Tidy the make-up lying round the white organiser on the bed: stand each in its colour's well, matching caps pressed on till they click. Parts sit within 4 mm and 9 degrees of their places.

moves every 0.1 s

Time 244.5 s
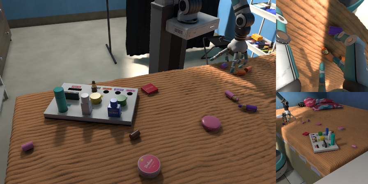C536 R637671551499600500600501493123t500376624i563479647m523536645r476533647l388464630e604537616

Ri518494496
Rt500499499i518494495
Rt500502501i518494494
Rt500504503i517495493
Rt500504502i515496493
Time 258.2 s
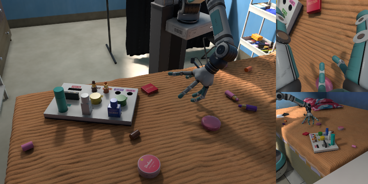C536 R564670480451587503581547464122t500376623i612464629m524533646r476533647l388464630e590575571

R558502493499500484500
R558500494499499484500
R558498494499499484500
R559497495499499484500
R558497496499499484500
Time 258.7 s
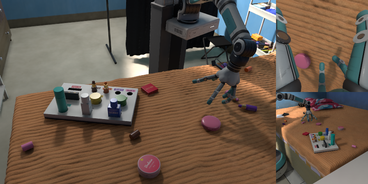C536 R598671476478598501591521465122t500376623i612464629m524533646r476533647l388464630e597576571

R556496497499498484500
R550497498500498486500
R541498499500498488500
R528501500500499492500
R515502501500499495500
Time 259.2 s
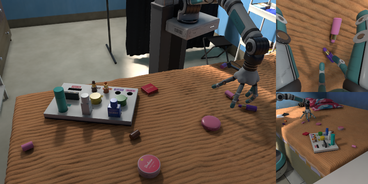C536 R620670475498600500595502467122t500376623i612464629m524533646r476533647l388464630e602579571

R506501501
hold
hold
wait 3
R499500501
hold
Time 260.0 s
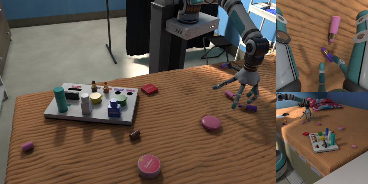C536 R622671475500600500595500468122t500376623i612464629m524533646r476533647l388464630e602579571

R499499501
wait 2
R499503501
R499509500499500500500
R500516500
R500519501
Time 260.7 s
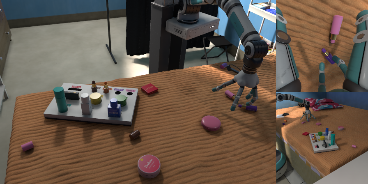C536 R622675475500600500595500468122t500376623i612464629m524533646r476533647l388464630e602581570

R500518501500499500500
R499514501
R499511501
R500507501
R500503500
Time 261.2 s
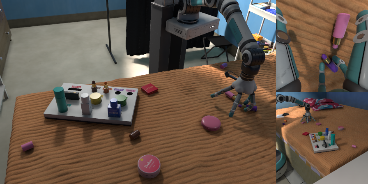C536 R622683475500600500595500469122t500376623i612464629m524533646r476533647l388464630e603584568

hold
hold
hold
R500499501m495494502r506493501
hold
Rm494493501r506492500
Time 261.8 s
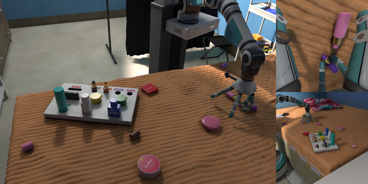C536 R622683475500600500595500469114t500376623i612464629m521529648r480528648l388464630e603585568

Rm493490499r507490499
hold
hold
Rm496496498
Rm495496498r504497498
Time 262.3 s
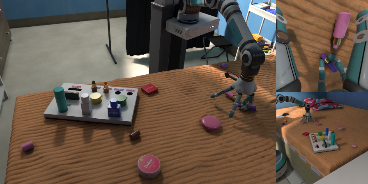C536 R622683475500600500595500469101t500376623i612464629m516520647r484520647l388464630e603585568

Rm493495497r505497497
Rm492496496r506497496
Rr508498496
Rm492500497r509500497
R500498501
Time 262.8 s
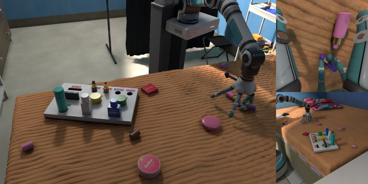C536 R622683475500600500595500469098t500376623i612464629m515518645r484518645l388464630e603585568

R500494501
R500488501
R500479501
R499473501
R499475501
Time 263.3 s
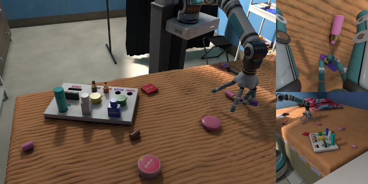C536 R622674475500600500595500469099t500376623i612464629m515518646r485519646l388464630e602581570

R500482501
R500490501
hold
hold
hold
R495495500
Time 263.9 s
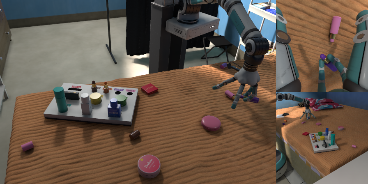C536 R621671475500600500595500469099t500376623i612464629m515518646r485519646l388464630e602579571

R488491500500501502500
R475491501500501507500
R461493502499502511500
R448495502499502513500
R441496503500502515500
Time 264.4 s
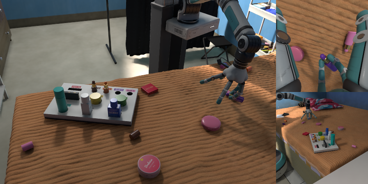C536 R601667475483599499593516466099t500376623i612464629m515518646r485519646l388464630e598575572

R438496504500502517500
R438496505500502518500
R438495507500501518500
R438495508500501517500
R438493508500501517500
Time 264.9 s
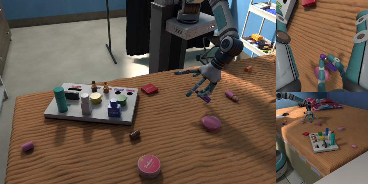C536 R566665478453588501582544464099t500376623i612464629m515518646r485519646l388464630e591573573

R438491509501500518500
R439490510501499519500
R440489511501498519500
R440487511501497519500
R440486512501497519500
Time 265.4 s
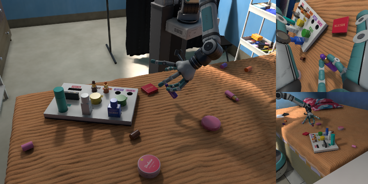C536 R531659483426567500564570468099t500376623i612464629m515518646r485519646l388464630e583570574

R441485512501496519500
R442485512502494520500
R443484513503493520500
R444485513503491520500
R447486512504489520500
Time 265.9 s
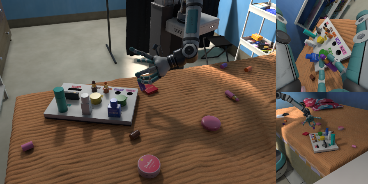C536 R499650490407537491538590479099t500376623i612464629m515518646r485519646l388464630e574568576

R451489512505487520500
R456495511506485519500
R463501510507484517500
R473509508507484513500
R482515507506486509500
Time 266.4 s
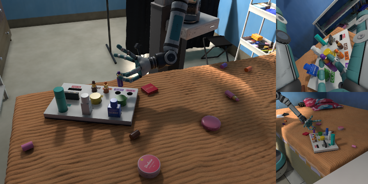C536 R479651494406511468513599498099t500376623i612464629m515518646r485519646l388464630e562568579

R491516505504491505500
R497514503502495502500
R499507502
hold
hold
R501499501
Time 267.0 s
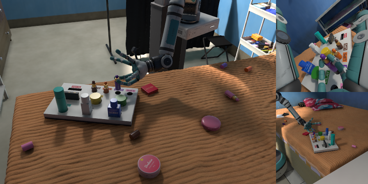C536 R477656495408510462510599501099t500376623i612464629m515518646r485519646l388464630e559571579

hold
hold
hold
R501498501
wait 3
R500504501499500502500
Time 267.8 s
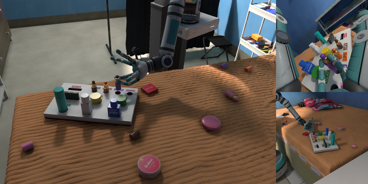C536 R477656495408510462510599501099t500376623i612464629m515518646r485519646l388464630e559571579

R500510501498500503500
R500512501498500502500
R500511501
R499510502
R499509501
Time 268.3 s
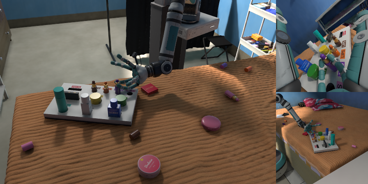C536 R477662495408506462507600499099t500376623i612464629m515518646r485519646l388464630e557577576

R500508501500500499500
R500507501500500498500
R499505500501500497500
R498504500502500497500
R499502500501500498500
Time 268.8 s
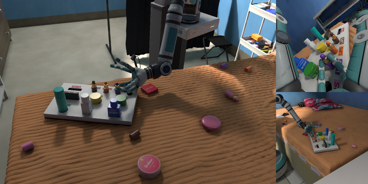C536 R476666494408511462511599501099t500376623i612464629m515518646r485519646l388464630e557578575

hold
R500499501
hold
Rm505507499r495507499
Rm505506499
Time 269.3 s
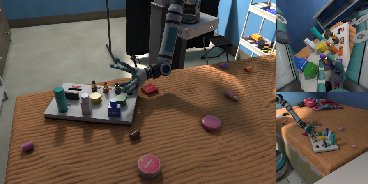C536 R476666494408511462512599501102t500376623i612464629m516520645r483520645l388464630e557578575

Rm505506499r496507499
Rm505507499r495508499
Rm506511501r494509501
Rm505509502r495507502
Rr498504502
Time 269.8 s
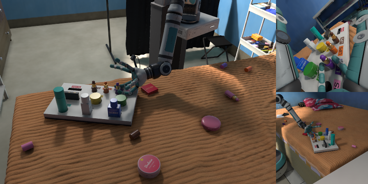C536 R476666494408511462512599501121t500376623i612464629m524532645r476532646l388464630e557578575

Rm501504502
Rm501504503
Rm500504503
Rm499503502
Rm497501500
Rm497499498
R501498501m498498497
R505496503m500499497
R511492505m501499497
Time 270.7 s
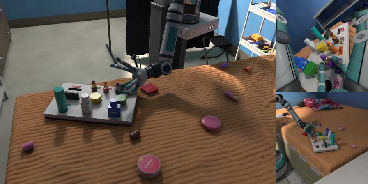C536 R478666495408511462512599501121t500376623i612464629m523533645r476533646l388464630e557577576

R516487507499500500500m501500500
R519483508497501499500m501500501
R519479506491505496500
R518477503485508493500m500500501
R518480501480511490500
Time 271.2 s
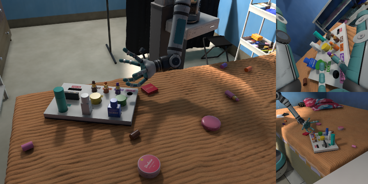C536 R488656498406512467519597483121t500376623i612464629m524533646r476533646l388464630e564569578

R518484501476513488500
R519487500475514488500
R520489500475514488500
R522492500476514488500
R523494499476514488500
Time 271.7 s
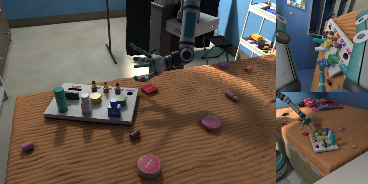C536 R499651498404523485528571436121t500376623i612464629m524533646r476533646l388464630e572565579

R525497499476514488500
R527499498476515487500
R529501497477515487500
R531502497477515487500
R533503497477516487500
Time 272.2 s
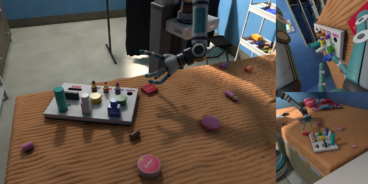C536 R515652496409542497516528405121t500376623i612464629m524533646r476533646l388464630e579564579

R535503497478516487500
R538504496479516486500
R540505495480517486500
R542506494480518486500
R545506494481518486500
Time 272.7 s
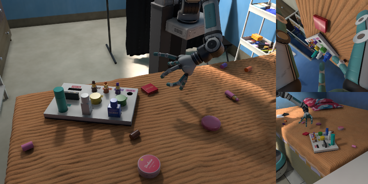C536 R535656493421562503489491401121t500376623i612464629m524533646r476533646l388464630e586564578

R547505494482518485500
R549505494483518485500
R550505493484518485500
R551504493486518485500
R553503494487518484500
